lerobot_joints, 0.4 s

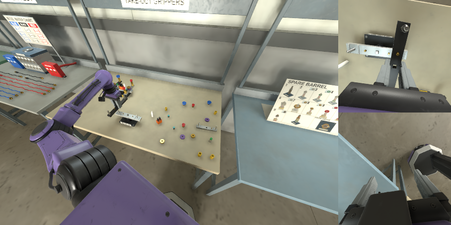R joints 145 106 52 126 32 143 -108, 351 -430 222, 0 0 -100, -97 25 0, 94. L joints 149 108 42 88 -64 -122 41, 368 636 131, 0 -1 -100, -22 97 -1, 24. Torso joints 735. Base. Head 34 48. Camera 115 45 669, 55 37 -75, 56 -83 0
{"right_j1.pos": 144.9, "right_j2.pos": 106.0, "right_j3.pos": 52.3, "right_j4.pos": 125.6, "right_j5.pos": 32.1, "right_j6.pos": 142.9, "right_j7.pos": -107.8, "right_grip.pos": 100, "left_j1.pos": 149.1, "left_j2.pos": 108.1, "left_j3.pos": 41.7, "left_j4.pos": 87.9, "left_j5.pos": -63.6, "left_j6.pos": -122.0, "left_j7.pos": 40.8, "left_grip.pos": 25, "t1.pos": 735.4, "forward.pos": 0.0, "left.pos": 0.0, "turn_left.pos": 0.0, "pan.pos": 34.2, "tilt.pos": 48.4}

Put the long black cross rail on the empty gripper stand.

{"right_j1.pos": 144.8, "right_j2.pos": 106.1, "right_j3.pos": 52.3, "right_j4.pos": 125.7, "right_j5.pos": 32.0, "right_j6.pos": 142.9, "right_j7.pos": -107.9, "right_grip.pos": 100, "left_j1.pos": 149.0, "left_j2.pos": 109.6, "left_j3.pos": 41.1, "left_j4.pos": 85.9, "left_j5.pos": -66.8, "left_j6.pos": -119.7, "left_j7.pos": 39.9, "left_grip.pos": 0, "t1.pos": 735.7, "forward.pos": 0.2, "left.pos": 0.0, "turn_left.pos": 0.0, "pan.pos": 34.2, "tilt.pos": 48.4}
